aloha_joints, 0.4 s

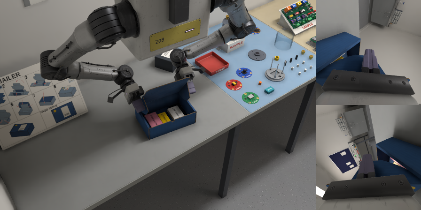R joints -44 29 -67 103 -102 -73 23, -15 -108 962, 90 0 -44, -44 3 -90, 0. L joints -21 41 -95 108 -89 -85 21, 3 142 963, 89 -15 -44, 44 -3 90, 0. Torso joints 599. Base. Camera 1056 -610 2151, -62 34 -70, 50 87 -2
[-0.364, 0.709, -1.653, 1.883, -1.562, -1.476, 0.370, 0.00, -0.761, 0.509, -1.178, 1.801, -1.782, -1.280, 0.396, 0.00, 0.599, 0.000, 0.000, 0.000]

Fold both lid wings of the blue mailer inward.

[-0.329, 0.732, -1.583, 1.993, -1.173, -1.321, 0.235, 0.00, -0.762, 0.517, -1.088, 1.926, -1.367, -1.101, 0.168, 0.00, 0.599, 0.000, 0.000, 0.000]
